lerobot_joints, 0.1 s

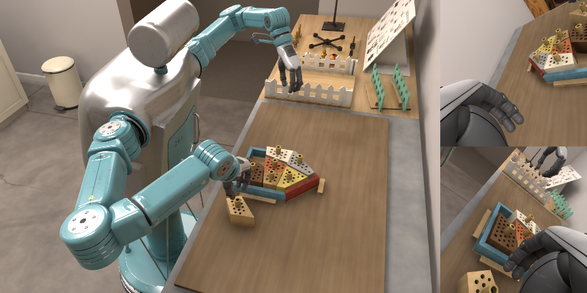R joints 114 71 -89 133 108 -59 -15, 400 -179 123, -1 0 -100, 26 97 0, 29, tips 15 25 124, 24 68 125, 6 69 125. L joints 128 84 -91 128 103 -68 3, 440 282 180, 0 0 -100, -73 68 0, 32, tips 15 -23 124, 24 -70 125, 7 -70 125. Torso joints 175. Base. Camera 637 -829 845, -30 71 -63, 94 33 -7
{"right_j1.pos": 113.6, "right_j2.pos": 71.1, "right_j3.pos": -89.1, "right_j4.pos": 132.9, "right_j5.pos": 107.6, "right_j6.pos": -58.8, "right_j7.pos": -14.8, "right_grip.pos": 30, "right_thumb_x.pos": 14.8, "right_thumb_y.pos": 25.2, "right_thumb_z.pos": 123.9, "right_index_x.pos": 24.0, "right_index_y.pos": 68.4, "right_index_z.pos": 125.0, "right_middle_x.pos": 6.2, "right_middle_y.pos": 69.1, "right_middle_z.pos": 125.5, "left_j1.pos": 127.6, "left_j2.pos": 83.7, "left_j3.pos": -91.4, "left_j4.pos": 127.5, "left_j5.pos": 103.4, "left_j6.pos": -68.1, "left_j7.pos": 3.2, "left_grip.pos": 33, "left_thumb_x.pos": 14.7, "left_thumb_y.pos": -23.2, "left_thumb_z.pos": 124.5, "left_index_x.pos": 24.4, "left_index_y.pos": -70.1, "left_index_z.pos": 125.3, "left_middle_x.pos": 6.7, "left_middle_y.pos": -70.4, "left_middle_z.pos": 125.3, "t1.pos": 174.7, "forward.pos": 0.0, "left.pos": 0.0, "turn_left.pos": 0.0}

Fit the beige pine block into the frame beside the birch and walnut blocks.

{"right_j1.pos": 113.9, "right_j2.pos": 71.2, "right_j3.pos": -90.7, "right_j4.pos": 133.3, "right_j5.pos": 106.8, "right_j6.pos": -57.9, "right_j7.pos": -14.8, "right_grip.pos": 29, "right_thumb_x.pos": 14.7, "right_thumb_y.pos": 25.4, "right_thumb_z.pos": 123.9, "right_index_x.pos": 24.0, "right_index_y.pos": 68.5, "right_index_z.pos": 125.0, "right_middle_x.pos": 6.2, "right_middle_y.pos": 69.2, "right_middle_z.pos": 124.7, "left_j1.pos": 127.6, "left_j2.pos": 83.7, "left_j3.pos": -91.4, "left_j4.pos": 127.5, "left_j5.pos": 103.4, "left_j6.pos": -68.1, "left_j7.pos": 3.2, "left_grip.pos": 33, "left_thumb_x.pos": 14.8, "left_thumb_y.pos": -23.0, "left_thumb_z.pos": 124.5, "left_index_x.pos": 24.3, "left_index_y.pos": -70.2, "left_index_z.pos": 125.3, "left_middle_x.pos": 6.7, "left_middle_y.pos": -70.5, "left_middle_z.pos": 125.3, "t1.pos": 174.7, "forward.pos": -0.1, "left.pos": 0.2, "turn_left.pos": 0.0}
